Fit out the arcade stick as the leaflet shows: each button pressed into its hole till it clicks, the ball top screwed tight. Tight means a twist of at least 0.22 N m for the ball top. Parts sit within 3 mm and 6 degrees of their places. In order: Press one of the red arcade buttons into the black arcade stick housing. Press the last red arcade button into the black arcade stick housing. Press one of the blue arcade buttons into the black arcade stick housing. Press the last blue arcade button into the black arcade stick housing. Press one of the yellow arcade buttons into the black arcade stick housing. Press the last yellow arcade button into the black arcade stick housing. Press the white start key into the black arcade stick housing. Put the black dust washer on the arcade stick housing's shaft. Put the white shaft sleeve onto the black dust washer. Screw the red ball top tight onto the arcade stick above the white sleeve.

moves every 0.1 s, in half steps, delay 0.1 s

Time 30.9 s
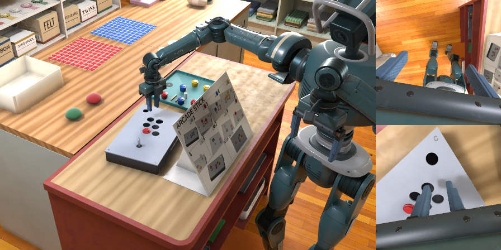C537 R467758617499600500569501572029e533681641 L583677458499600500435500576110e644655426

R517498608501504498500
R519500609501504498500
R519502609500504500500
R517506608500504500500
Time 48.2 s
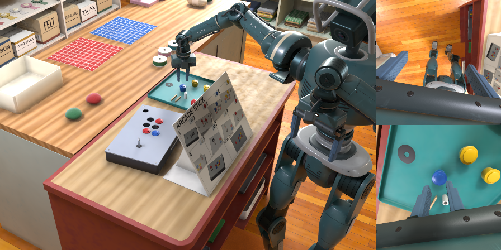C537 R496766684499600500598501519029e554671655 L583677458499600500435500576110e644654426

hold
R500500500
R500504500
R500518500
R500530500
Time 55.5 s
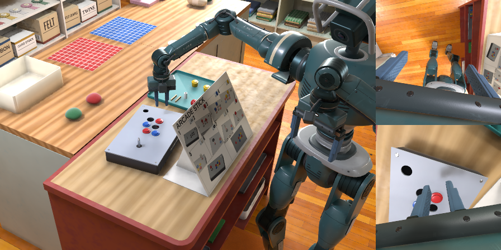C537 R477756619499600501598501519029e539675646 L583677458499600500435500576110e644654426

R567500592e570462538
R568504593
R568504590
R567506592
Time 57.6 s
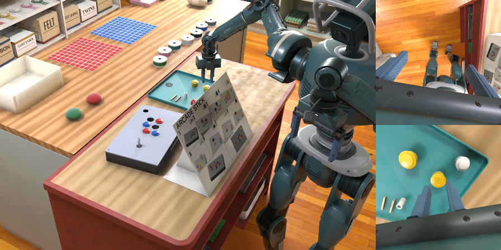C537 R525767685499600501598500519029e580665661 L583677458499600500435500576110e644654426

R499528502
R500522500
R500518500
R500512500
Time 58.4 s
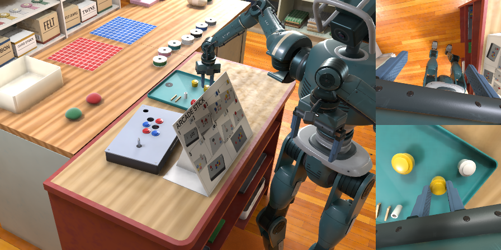C537 R525773685499600501598501519025e577669662 L583677458499600500435500576110e644654426

hold
hold
hold
R493492486
R483478470
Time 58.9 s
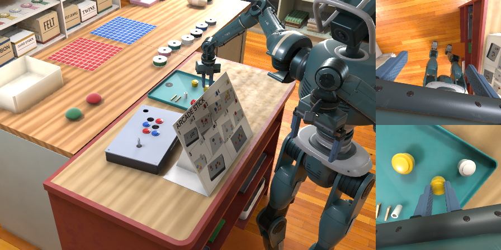C537 R525773685499600501598501519022e577669662 L583677458499600500435500576110e644654426

R470466449
R459462430
R451462415e476474491
R446464411e474484491
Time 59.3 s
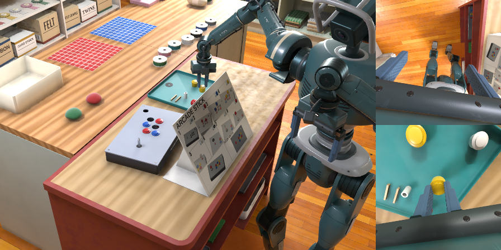C537 R518766673499600501598500519022e574664660 L583677458499600500435500576110e644654426

R445466410e471490491
R445470407
R444472404
R443474406
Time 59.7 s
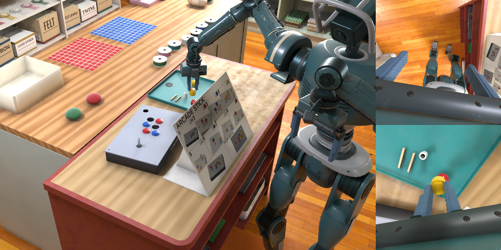C537 R506760653499600501598500519022e568661658 L583677458499600500435500576110e644654426

R443474406
R443476406
R443480403e446532484
R441482405e441542480
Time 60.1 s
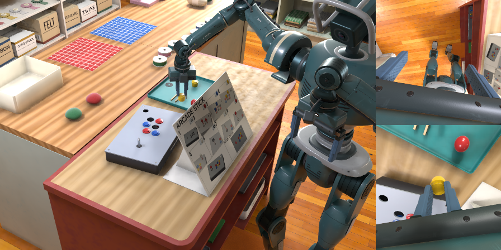C537 R494754633500600501598500519022e558663655 L583677458499600500435500576110e644654426

R441484405
R441488405
R443494403
R443500403
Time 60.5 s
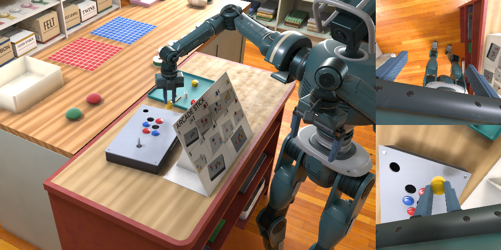C537 R482751613500600500598500519022e545671650 L583677458499600500435500576110e644654426

R446510411
R453522425
R470530449
R483532473
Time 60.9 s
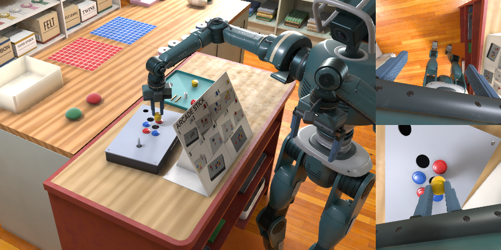C537 R471754595500600500598500519022e531681639 L583677458499600500435500576110e644654426

R494520492
hold
R502500501
hold
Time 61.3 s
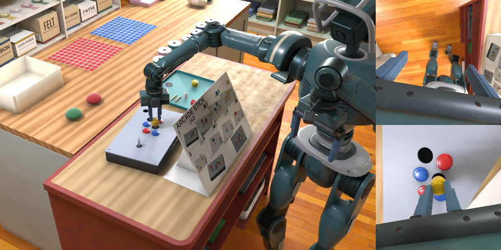C537 R470758593500600500598500519022e529684636 L583677458499600500435500576110e644654426

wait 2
R500508500
R500516500502498501500
R500520500
R499520502
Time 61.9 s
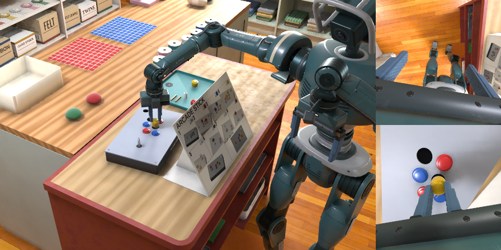C537 R470759593499600501598500519022e529684636 L583677458499600500435500576110e644654426

R499522502
R500526500
R500526500
R500524500
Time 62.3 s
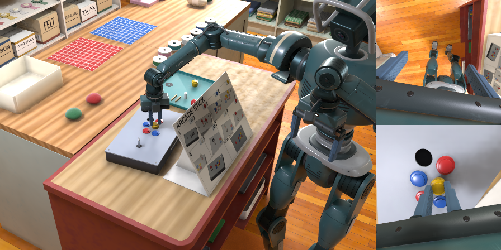C537 R470764594499600501598501519022e528685635 L583677458499600500435500576110e644654426

R500516500
hold
hold
R500504500
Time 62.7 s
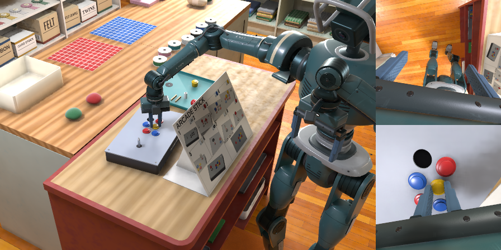C537 R470766594499600501598501519022e527686634 L584677458499600500435500576110e644654426

R500498500
hold
hold
hold
hold
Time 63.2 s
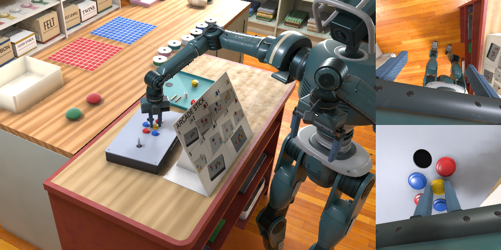C537 R470766594499600501598501519022e528686635 L583677458499600500435500576110e644654426

R500498500500500500515
R500498500500500500507
hold
hold
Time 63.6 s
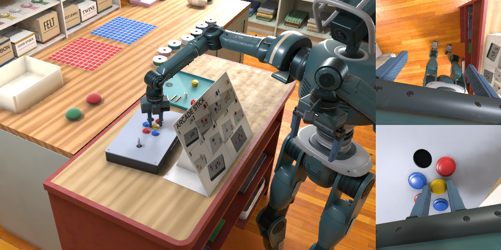C537 R470766594499600501598501519029e528686635 L583677458499600500435500576110e644654426

R500496500
R502480504
R505464512
R515454536
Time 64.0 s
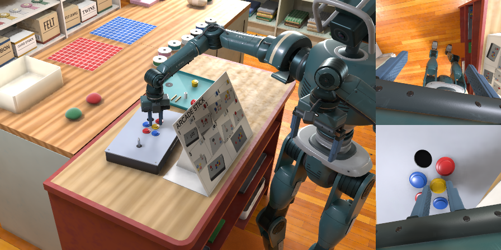C537 R470763594499600501598501519029e528685635 L583677458499600500435500576110e644654426

R524452559
R531458578
R537470590
R539482597
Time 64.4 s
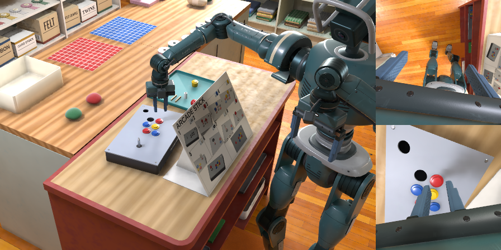C537 R476754607499600501598501520029e535678643 L583677458499600500435500576110e644654426

R539490600498502499500e559460539
R539496600e554470532
R538500599
R539504600
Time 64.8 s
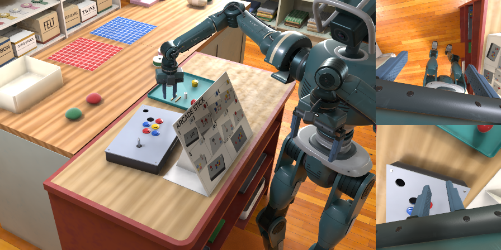C537 R484752628499600500598501519029e548669652 L583677458499600500435500576110e644654426

R539506600
R539508597
R539510597e538488514
R539514597e534498513
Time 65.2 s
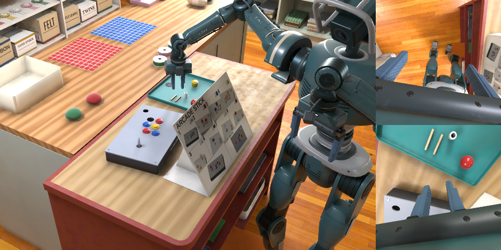C537 R492753649499600500598501519029e557663655 L583677458499600500435500576110e644654426

R538516599e527506512
R538518599
R539518597
R539520597
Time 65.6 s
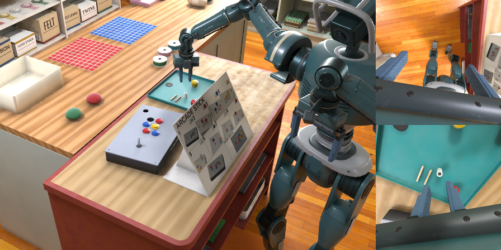C537 R500757670499600500598501519029e564663658 L583677458499600500435500576110e644654426

R536524595
R534526588
R530528577501498498500
R521526556
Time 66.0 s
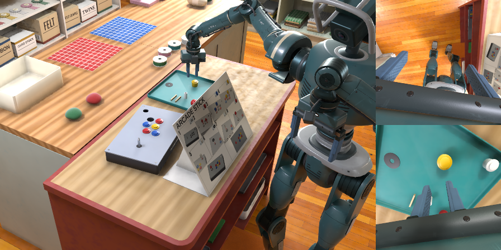C537 R508762690499600500598501519029e566668659 L583677458499600500435500576110e644654426

R512522536
R507514516
hold
R500500500
